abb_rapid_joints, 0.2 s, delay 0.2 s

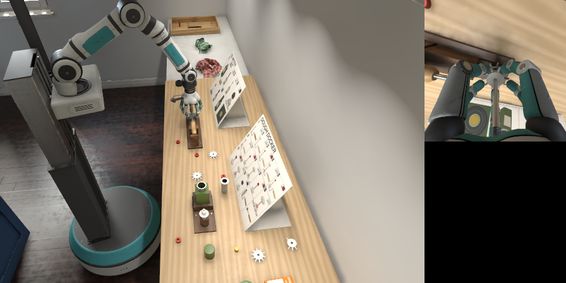R joints -3 54 97 0 29 -37, 598 32 69, 0 0 -100, 77 64 0, 46, tips 0 -30 147, 29 -10 146, 19 26 147, -18 25 146, -29 -9 146. Torso joints 872. Base. Camera 271 -1272 1059, 24 70 -67, 94 -34 -2
MoveAbsJ [-3.3,53.8,97.2,0.0,29.0,-36.6], vmax, fine, tool0;
g_MoveTo 46.2;
Set_thumb [0.0,-30.4,146.8];
Set_index [28.8,-9.6,146.1];
Set_middle [18.8,25.8,146.5];
Set_ring [-18.4,25.0,146.1];
Set_little [-29.4,-9.4,146.5];
Set_torso [872.3];
Set_base [0.0,0.0,0.0];

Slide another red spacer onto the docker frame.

MoveAbsJ [-3.3,47.6,99.7,0.0,32.7,-36.8], vmax, fine, tool0;
g_MoveTo 42.0;
Set_thumb [0.0,-29.6,146.7];
Set_index [27.5,-9.0,147.2];
Set_middle [17.1,23.7,146.5];
Set_ring [-17.3,23.6,147.2];
Set_little [-28.2,-9.2,146.5];
